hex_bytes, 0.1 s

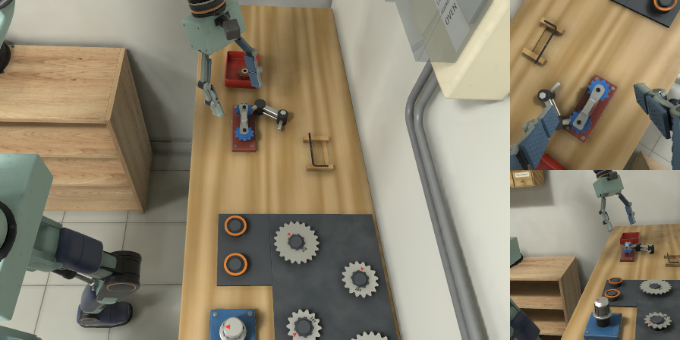R 0 628 594, 30 92 -24, -68 3 -73, 101. Base. Camera 769, 5 84 55, 100 -6 0

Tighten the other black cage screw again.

80F8217ED82582A7A93C7800800800
